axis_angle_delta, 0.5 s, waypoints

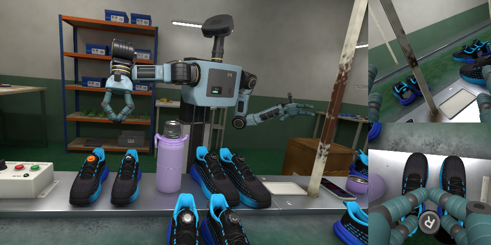R 259 -574 261, 24 -13 -96, -33 -94 5, 0, tips 19 -8 130, 19 5 130, -19 20 131, -19 -21 131. L 404 229 286, 62 -78 -6, -75 -57 -33, 112, tips 19 66 131, 19 -66 131, -19 -66 131, -19 66 131. Base. Camera 902 -726 399, -82 53 -21, 52 85 9

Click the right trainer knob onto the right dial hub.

right position: -6.2 -6.9 -4.7; rotation: 0.60 0.46 -0.65 7.6; thumb: 0.0 0.2 -0.1; index: 0.0 -0.3 -0.2; middle: 0.0 -0.6 -0.2; ring: 0.0 0.6 -0.2
left position: 0.0 0.0 0.0; rotation: -0.89 0.17 0.42 0.1
